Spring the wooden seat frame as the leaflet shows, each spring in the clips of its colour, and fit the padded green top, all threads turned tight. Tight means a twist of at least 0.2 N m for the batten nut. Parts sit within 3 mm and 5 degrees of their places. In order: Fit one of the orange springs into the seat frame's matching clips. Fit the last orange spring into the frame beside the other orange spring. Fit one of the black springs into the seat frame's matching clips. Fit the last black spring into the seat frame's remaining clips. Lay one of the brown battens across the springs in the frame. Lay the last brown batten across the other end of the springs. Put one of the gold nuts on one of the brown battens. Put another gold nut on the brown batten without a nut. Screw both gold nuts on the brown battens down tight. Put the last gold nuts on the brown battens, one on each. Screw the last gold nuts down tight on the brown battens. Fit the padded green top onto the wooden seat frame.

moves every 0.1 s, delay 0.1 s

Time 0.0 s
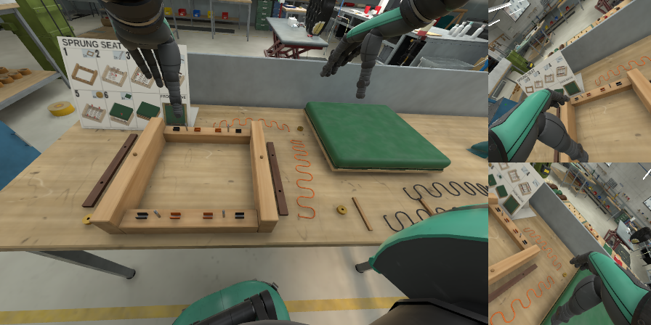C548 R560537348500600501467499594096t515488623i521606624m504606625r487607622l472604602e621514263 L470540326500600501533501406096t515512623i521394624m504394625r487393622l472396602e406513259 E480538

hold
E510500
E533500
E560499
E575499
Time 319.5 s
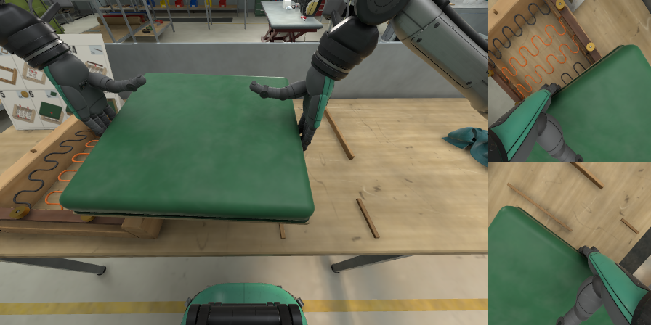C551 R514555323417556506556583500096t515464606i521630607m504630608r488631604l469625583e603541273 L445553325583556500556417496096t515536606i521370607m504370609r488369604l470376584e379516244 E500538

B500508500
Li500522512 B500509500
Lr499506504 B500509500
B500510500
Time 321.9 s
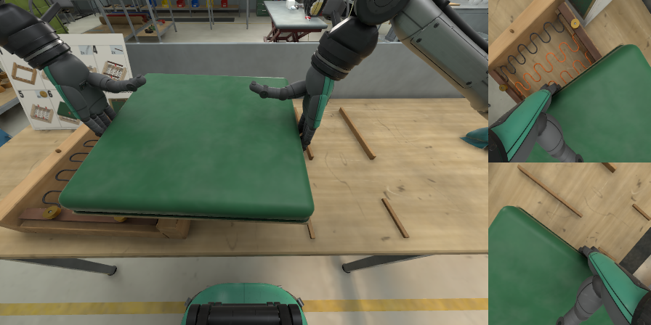C551 R514555323417556506556583500096t515464606i521630606m504630608r487631604l469625583e603541273 L445553325583556500556417496096t515536606i522369606m504370609r488368604l470376584e379516244 E500538

Rr500494504 Li500525513 B500511500
B500511500
B500510500
B500509500
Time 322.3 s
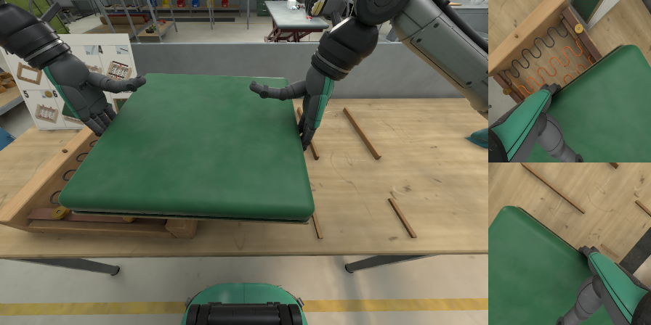C551 R514555323417556506556583500096t515464606i521630606m504630608r487631604l469625583e603541273 L445553325583556500556417496096t515536606i522370607m504370609r488369604l470376584e379516244 E500538

Ri500474513 Li499525512 B500509500
B500508500
B500507500
B500506500
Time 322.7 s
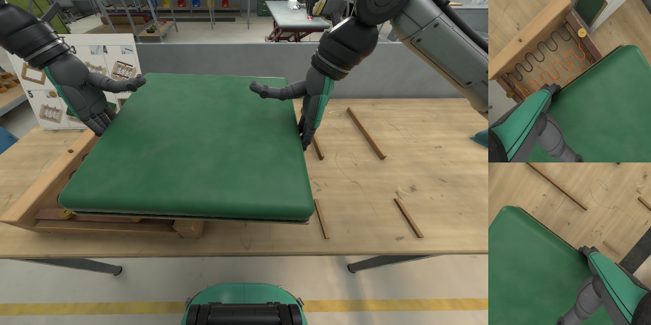C551 R514555323417556506556583500096t515464606i521630607m504630608r487631604l469625583e604541273 L445553325583556500556417496096t515536606i521371607m504370609r487370605l470376584e379516244 E500538

Li500523512r500507504 B500504500
hold
R490496497 Li501522512r500506504 B500500500
B500501500
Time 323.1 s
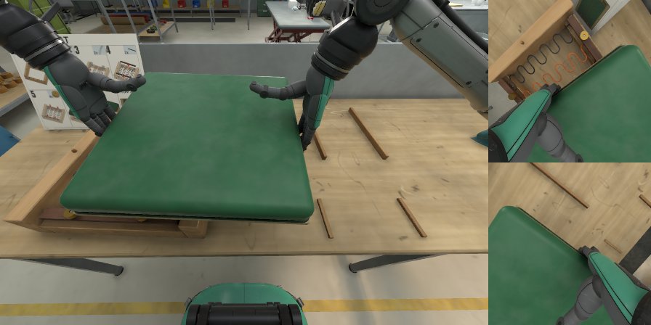C550 R514555323417556506556583500096t515464606i521630607m504630608r487631604l469625583e604541274 L445553325583556500556417496096t515536606i521371607m504370609r487370605l470376584e380516245 E500538

B500502500
B500504501
Rr500493503 B500505501
B500506500
